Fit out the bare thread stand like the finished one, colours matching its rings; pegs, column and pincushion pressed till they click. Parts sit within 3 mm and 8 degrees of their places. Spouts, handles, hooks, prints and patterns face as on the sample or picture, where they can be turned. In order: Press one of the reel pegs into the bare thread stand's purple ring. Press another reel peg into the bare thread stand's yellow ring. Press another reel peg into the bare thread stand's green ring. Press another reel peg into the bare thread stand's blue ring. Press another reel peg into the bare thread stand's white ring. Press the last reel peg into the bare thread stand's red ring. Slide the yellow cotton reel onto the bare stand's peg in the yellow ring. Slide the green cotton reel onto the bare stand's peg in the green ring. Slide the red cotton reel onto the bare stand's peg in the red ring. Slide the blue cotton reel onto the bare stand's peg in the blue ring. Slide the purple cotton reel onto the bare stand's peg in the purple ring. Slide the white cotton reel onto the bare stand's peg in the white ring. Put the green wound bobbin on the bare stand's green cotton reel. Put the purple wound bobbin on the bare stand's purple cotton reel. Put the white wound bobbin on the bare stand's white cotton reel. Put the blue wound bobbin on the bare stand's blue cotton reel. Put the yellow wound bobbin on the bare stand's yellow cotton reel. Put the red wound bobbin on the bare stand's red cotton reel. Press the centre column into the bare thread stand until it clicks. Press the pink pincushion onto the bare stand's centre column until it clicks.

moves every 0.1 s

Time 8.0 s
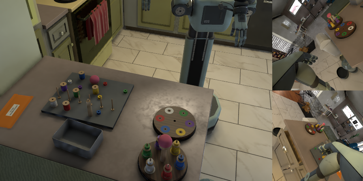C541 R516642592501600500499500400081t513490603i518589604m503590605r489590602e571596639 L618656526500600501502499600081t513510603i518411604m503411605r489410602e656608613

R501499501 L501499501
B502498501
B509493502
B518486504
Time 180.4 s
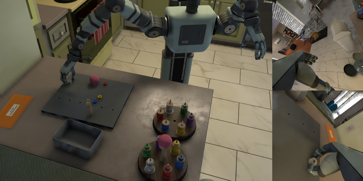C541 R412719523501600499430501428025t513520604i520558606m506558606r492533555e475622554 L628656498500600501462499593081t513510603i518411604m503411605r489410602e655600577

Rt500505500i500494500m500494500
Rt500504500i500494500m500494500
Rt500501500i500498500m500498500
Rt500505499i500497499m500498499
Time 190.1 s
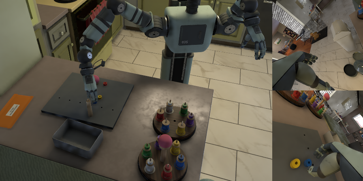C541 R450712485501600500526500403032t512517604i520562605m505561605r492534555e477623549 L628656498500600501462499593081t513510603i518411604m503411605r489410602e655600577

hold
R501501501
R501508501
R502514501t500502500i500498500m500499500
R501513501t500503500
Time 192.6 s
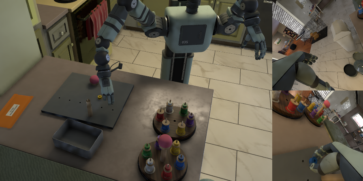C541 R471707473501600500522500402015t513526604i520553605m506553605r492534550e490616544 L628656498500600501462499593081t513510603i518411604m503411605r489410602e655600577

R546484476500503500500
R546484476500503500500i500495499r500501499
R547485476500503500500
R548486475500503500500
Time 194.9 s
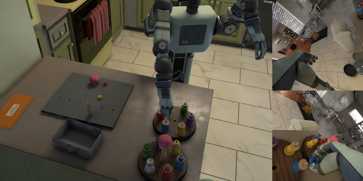C541 R533694440500600501509501400015t513526604i521553606m506553605r492535549e529617530 L628656498500600501462499593081t513510603i518411604m503411605r489410602e655600577

hold
hold
R500505503497500500500
R500511504495500499500
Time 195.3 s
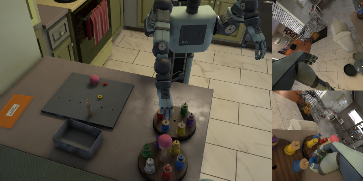C541 R533696440501600498509498400015t513526604i521553606m506553605r492535549e529617530 L628656498500600501462499593081t513510603i518411604m503411605r489410602e655600577

R500512503
R500511501t502507498i498495498m499496498r500501499
R500512501
R500513501
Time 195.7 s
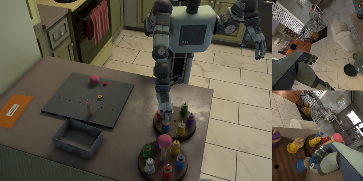C541 R533702440501600497509497400015t513525605i520553605m505553604r492536548e529619529 L628656498500600501462499593081t513510603i518411604m503411605r489410602e655600577

R500511501
R500507501t501506499i500496499m500498500
R500503501t500502500i500499500m500499500
Rt500499500i500501500m500501500
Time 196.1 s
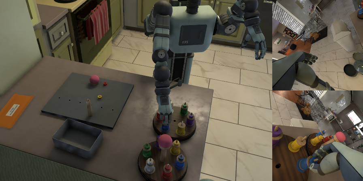C541 R533704440501600497509497400016t513524605i520553606m505553605r492536548e529620527 L628656498500600501462499593081t513510603i518411604m503411605r489410602e655600577

hold
Rt500499500i500501500m500501500
R500500501t500499500i500501500m500502500
Rt500497500i500503500m500503500
Rt500495500i500505500m500505500r500499502
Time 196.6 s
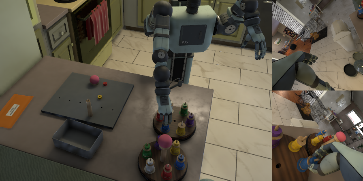C541 R533705440501600497509497400020t513523605i520555605m505555605r492536548e529620527 L628656498500600501462499593081t513510603i518411604m503411605r489410602e655600577

Rt500496500i500505500r500499504
Rr500499505
Rt499501500i500499500m500500501r500499505
R500492501t499498500i500502500m500503501
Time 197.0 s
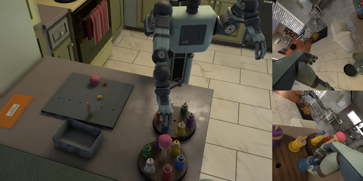C541 R533705440501600497509497400028t513519605i520559605m505559605r492534553e529620527 L628656498500600501462499593081t513510603i518411604m503411605r489410602e655600577

R500482501
R495470505499501500500r500500501
R489461509500503500500
R478465517501505500500r500500501
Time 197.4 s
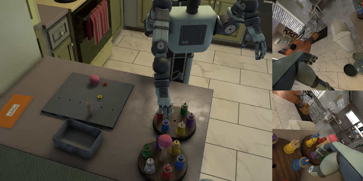C541 R531693442501600497507496400032t512517605i520561605m505561606r492534555e528614533 L628656498500600501462499593081t513510603i518411604m503411605r489410602e655600578

R465478525500506500500
R458490529500507500500
R456499530501508500500
R456505530501509500500
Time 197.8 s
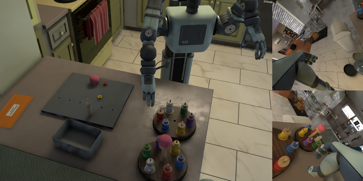C541 R514687453501600497496497400032t512517605i520561605m505561606r492534556e522607542 L628656498500600501462499593081t513510603i518411604m503411605r489410602e655600577

R458508529501509500500
R458510530501509500500
R458512530501509500500
R459513530501509500500
